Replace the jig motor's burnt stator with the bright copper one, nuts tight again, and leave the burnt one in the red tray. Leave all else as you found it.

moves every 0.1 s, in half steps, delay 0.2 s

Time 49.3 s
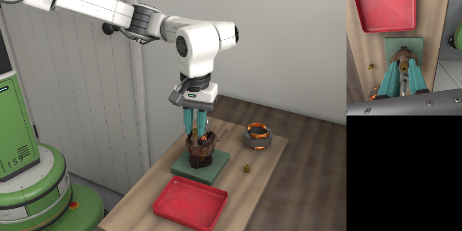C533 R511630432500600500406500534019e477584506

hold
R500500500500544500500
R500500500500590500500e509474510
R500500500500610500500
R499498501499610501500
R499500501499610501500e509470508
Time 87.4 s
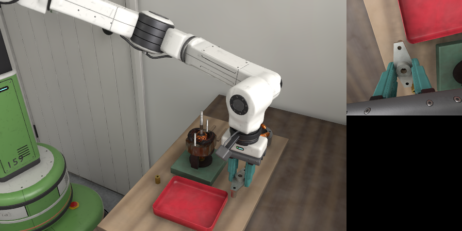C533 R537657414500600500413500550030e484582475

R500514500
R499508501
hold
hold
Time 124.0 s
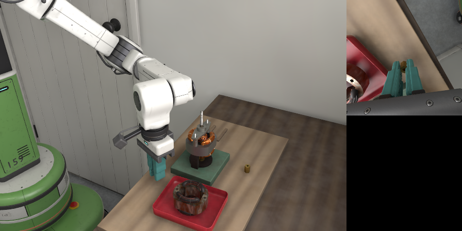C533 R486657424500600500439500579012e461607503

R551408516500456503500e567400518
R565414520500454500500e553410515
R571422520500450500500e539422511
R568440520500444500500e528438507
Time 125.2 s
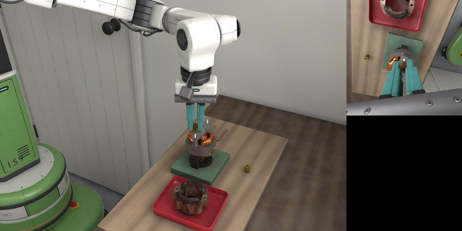C533 R511627432500600500400500510012e479578507

R500514500
R500512500
hold
R500502500
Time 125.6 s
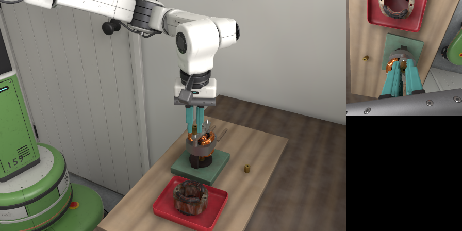C533 R511629432500600500400500510012e479579507

hold
hold
R500502500
R500506500497508500500
R499506501499546499500
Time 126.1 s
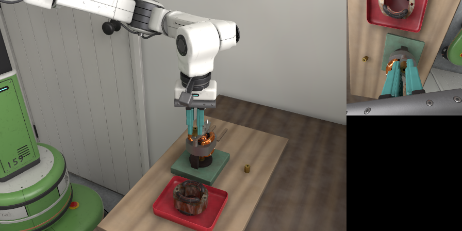C533 R511630432500600500401500510012e478580507

R499502501500586500500e508478506
R499502501500606500500
R499502501500612500500e510470505
R500502500501612499500
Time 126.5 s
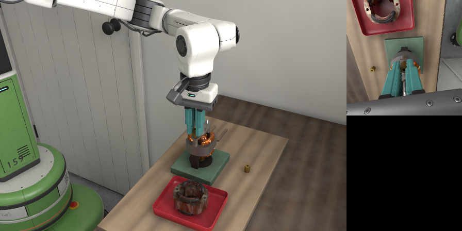C533 R511630432500600499413500549012e479578508

R500502500501612499500e510472502
R500502500501612499500
R500502500501612499500e508474503
R500502500501612499500
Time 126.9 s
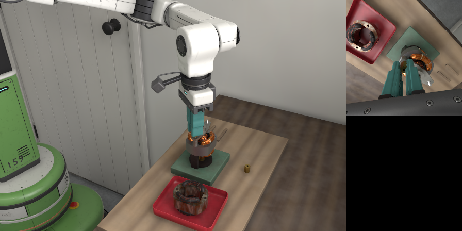C533 R511630432500600499475501597012e481573509

R500502500500612500500e507476502
R500502500500612500500
R500502500500612500500e506478500
R500502500499612499500
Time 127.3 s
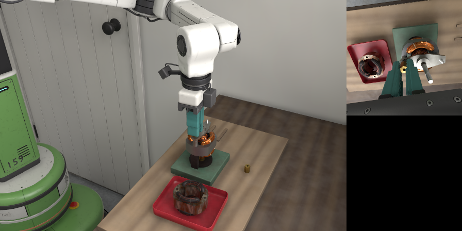C533 R511631432500600499552501585012e482568510

R500502500499612499500
R500502500500610497500e506480500
R500502500501610499500
R500502500500612500500
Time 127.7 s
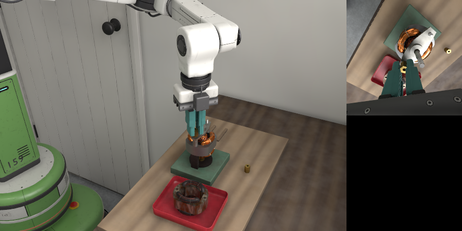C533 R511631432500600500599500511012e483563510

R500502500500612500500e504484496
R500502500500612500500
R499502499500612500500
R499502499499610499500e503486500
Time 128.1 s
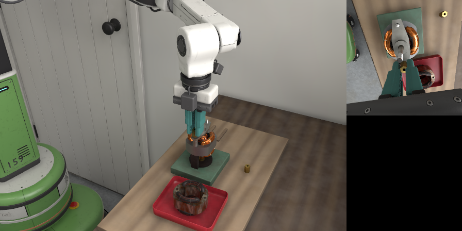C533 R511631432500600500583500444012e484560509

R499502499499610499500
R500502500500612500500
R499502501500612500500e503486497
R499502501499612499500e500498500
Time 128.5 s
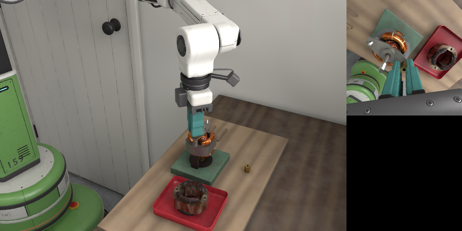C533 R511631432500600500507500400012e485557509

R497502500500604500510
R500502500500566500507
R499502501500526500500
hold
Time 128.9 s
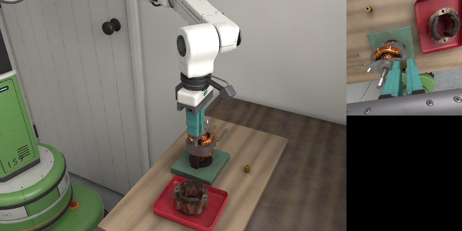C533 R511631432500600500445500416012e485556509

R499500499
hold
hold
hold
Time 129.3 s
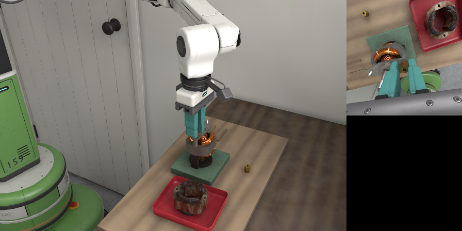C533 R511631432500600500441500419019e485556509

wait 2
R500498500500456500500
R500498500500410500500
R500498500500390500500e499510499
R499500501500390500500
R500500500500390500500
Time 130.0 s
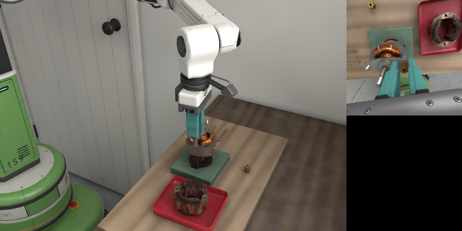C533 R511631432500600499469499405019e485558509

R500500500500388500500e497514500
R500498500500388500500
R499498501500388500500e497512500
R500500500500388500500
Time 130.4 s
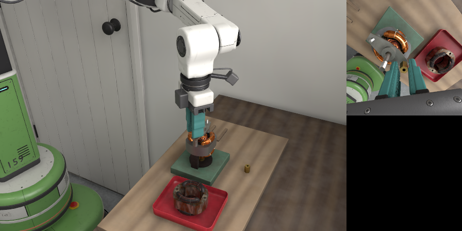C533 R511631432500600499555499417019e484561510

R500498500501390501500
R500500500501390501500e497516497
R500500500500388500500
R500498500500388500500e496516501
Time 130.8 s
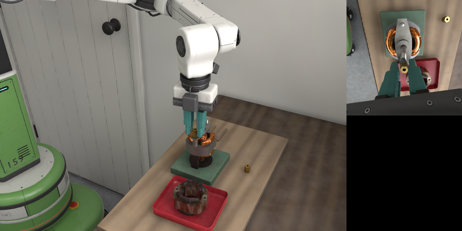C533 R511631432500600500596500472019e483564510

R499498501500390500500
R499498501500390500500
R499500499500388500500e495520497
R500500500500388500500
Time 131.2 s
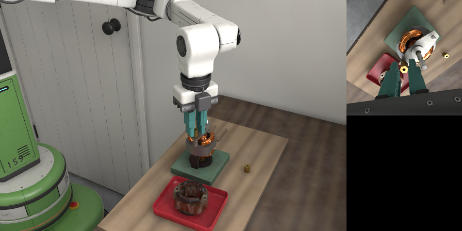C533 R511631432500600500587500550019e482568510

R500500500500390500500
R500500500500390500500e492524497
R499498499500388500500
R500498500500388500500e492524497
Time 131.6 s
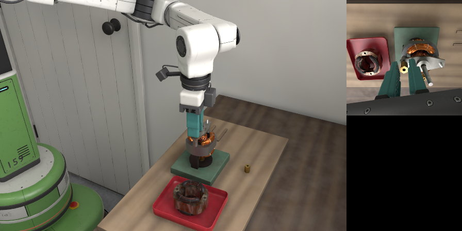C533 R511631432500600500514500599019e480574509

R499500501500390500500
R500500500500390500500e490528495
R499498499500388500500
R500498500500388500500e489528491
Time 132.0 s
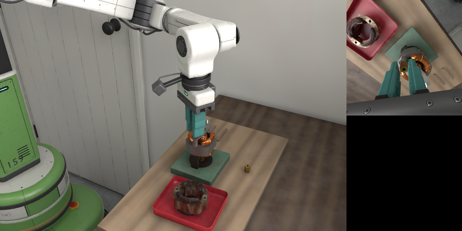C533 R511631432500600500446500584019e479578508

R500500500500396500500
R500500500500434500500
R500500500500474500500
hold
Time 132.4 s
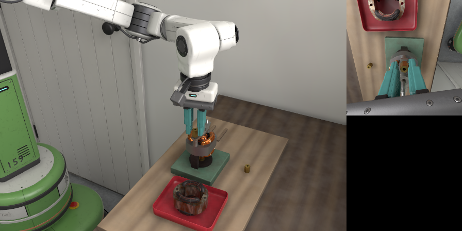C533 R511630432500600500402500521019e476584506

R499500501500500500481
hold
hold
hold
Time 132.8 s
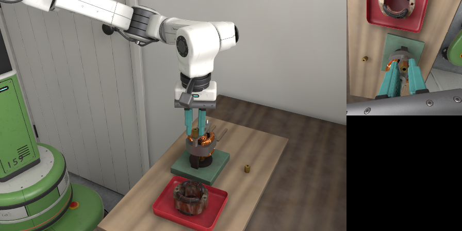C533 R511631432500600500400500510019e476586506

hold
hold
R499498499500508500500
R499498499500546500500e508482506
